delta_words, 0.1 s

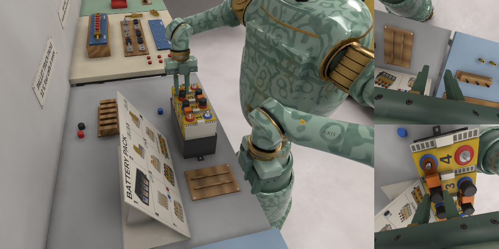R -14 572 808, 5 98 -20, 97 1 25, 26. L 169 557 389, 0 100 0, 24 0 -97, 32. Base. Camera 772, 1 68 74, 100 -1 0

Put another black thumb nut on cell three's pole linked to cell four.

R down 3 near 1 tipaway 0 close 26 L left 1 B500500500
